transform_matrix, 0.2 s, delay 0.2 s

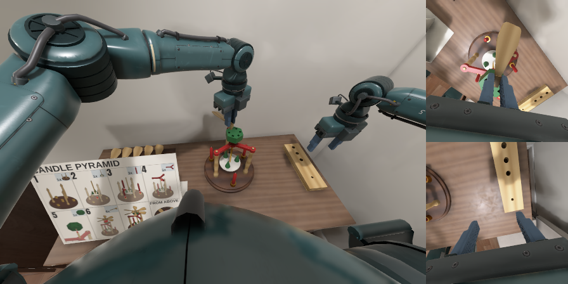R 381 -429 223, 0 -1 -100, -2 -100 1, 70. L 485 -116 283, 4 -2 -100, 53 -85 4, 12. Base. Head -7 48. Camera 107 -10 605, 66 -8 -74, -12 -99 0
right matrix: 1.000 -0.016 0.002 0.381 -0.016 -1.000 -0.009 -0.429 0.003 0.009 -1.000 0.223; gripper: 0.070
left matrix: 0.849 0.526 0.041 0.485 0.527 -0.849 -0.017 -0.116 0.026 0.037 -0.999 0.283; gripper: 0.012
base: 0.000 0.000 0.000
head: -0.122 0.837

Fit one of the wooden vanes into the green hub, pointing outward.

right matrix: 1.000 -0.016 0.002 0.381 -0.016 -1.000 -0.009 -0.429 0.002 0.009 -1.000 0.223
left matrix: 0.849 0.526 0.041 0.485 0.527 -0.850 -0.017 -0.116 0.026 0.036 -0.999 0.273; gripper: 0.007
